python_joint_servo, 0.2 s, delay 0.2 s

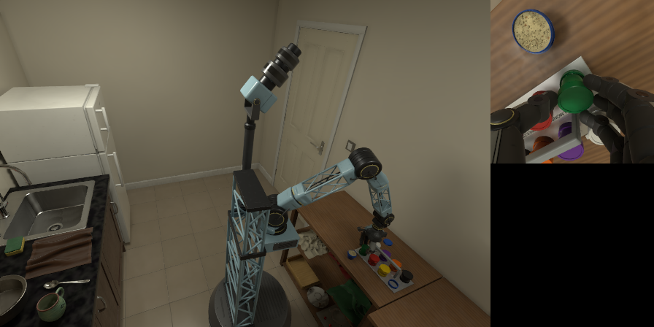R joints 21 42 12 108 -15 31 -59, 681 -124 70, 1 0 -100, 50 87 1, 50, tips 0 -32 175, 30 24 177, 0 41 179, -30 23 177. Torso joints 533. Base. Camera -406 -870 1261, 25 81 -53, 96 -25 7
arm.servo_j([0.363, 0.727, 0.210, 1.893, -0.269, 0.539, -1.021])
arm.gripper.move(0.050)
arm.move_thumb(0.000, -0.032, 0.175)
arm.move_index(0.030, 0.024, 0.177)
arm.move_middle(0.000, 0.041, 0.179)
arm.move_ring(-0.030, 0.023, 0.177)
torso.move(0.533)
base.move(0.000, 0.000, 0.000)

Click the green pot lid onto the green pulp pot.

arm.servo_j([0.358, 0.728, 0.208, 1.894, -0.269, 0.543, -1.017])
arm.gripper.move(0.036)
arm.move_thumb(0.000, -0.033, 0.175)
arm.move_index(0.030, 0.023, 0.178)
arm.move_ring(-0.030, 0.022, 0.177)
torso.move(0.532)
